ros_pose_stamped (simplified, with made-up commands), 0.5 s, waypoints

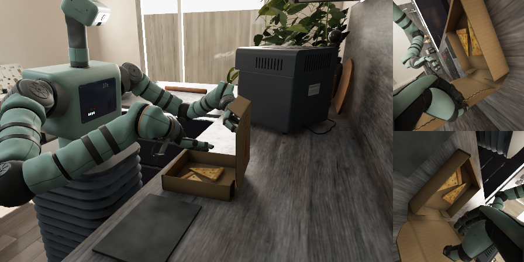R 541 -113 165, 87 40 -30, -50 74 -45, 35, tips 12 16 104, 18 63 105, 3 63 105. L 594 111 141, 84 -28 -46, 35 93 7, 0, tips 16 -35 103, 17 -46 104, 4 -47 104. Base. Camera 763 -748 456, -35 87 -34, 93 37 -1
right_pose: {position: {x: 0.5410, y: -0.1131, z: 0.1649}, orientation: {x: -0.360, y: 0.721, z: -0.019, w: 0.592}}
right_gripper: {position: 0.0347}
right_thumb: {thumb_x: 0.0123, thumb_y: 0.0158, thumb_z: 0.1044}
right_index: {index_x: 0.0176, index_y: 0.0629, index_z: 0.1051}
right_middle: {middle_x: 0.0034, middle_y: 0.0633, middle_z: 0.1054}
left_pose: {position: {x: 0.5935, y: 0.1108, z: 0.1415}, orientation: {x: 0.171, y: 0.836, z: -0.063, w: 0.517}}
left_gripper: {position: 0.0000}
left_thumb: {thumb_x: 0.0157, thumb_y: -0.0346, thumb_z: 0.1029}
left_index: {index_x: 0.0174, index_y: -0.0456, index_z: 0.1037}
left_middle: {middle_x: 0.0043, middle_y: -0.0467, middle_z: 0.1036}
base: {forward: 0.0000, left: 0.0000, turn_left: 0.000}

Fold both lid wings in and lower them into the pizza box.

right_pose: {position: {x: 0.5703, y: -0.1556, z: 0.1423}, orientation: {x: -0.302, y: 0.777, z: 0.183, w: 0.521}}
right_gripper: {position: 0.0344}
right_thumb: {thumb_x: 0.0124, thumb_y: 0.0154, thumb_z: 0.1045}
right_index: {index_x: 0.0176, index_y: 0.0628, index_z: 0.1051}
right_middle: {middle_x: 0.0034, middle_y: 0.0629, middle_z: 0.1058}
left_pose: {position: {x: 0.5940, y: 0.1103, z: 0.1405}, orientation: {x: 0.169, y: 0.837, z: -0.063, w: 0.517}}
left_thumb: {thumb_x: 0.0219, thumb_y: -0.0505, thumb_z: 0.0953}
left_index: {index_x: 0.0170, index_y: -0.0406, index_z: 0.1018}
left_middle: {middle_x: 0.0043, middle_y: -0.0411, middle_z: 0.1010}
base: {forward: -0.0001, left: -0.0001, turn_left: 0.000}
